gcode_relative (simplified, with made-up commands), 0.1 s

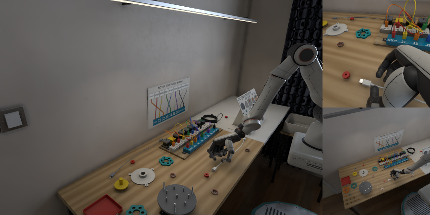R 496 321 39, -12 58 -80, 98 -5 -18, 12, tips 24 43 155, 25 91 156, 9 62 106, -14 57 93, -30 56 84. Base. Camera 192 1267 717, 57 -75 -35, -80 -61 1

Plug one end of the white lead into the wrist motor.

G91 G1 X2.1 Y7.9 Z-2.0 A0.0 B0.0 C0.0 S12.7
